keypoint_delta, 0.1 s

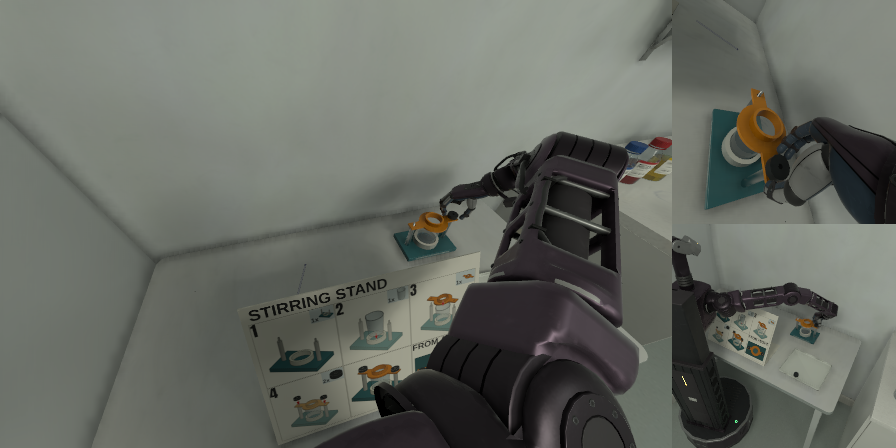R 354 467 492, 0 100 0, -88 0 47, 35, tips 13 15 104, 20 63 105, 5 64 105, -8 33 55, -18 33 50. Base. Head -30 46. Camera 591, 0 72 69, 100 0 0

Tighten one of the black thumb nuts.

R499500499504500499496500503t500500500i500500500m500500500r500500499l500500500 B500500500
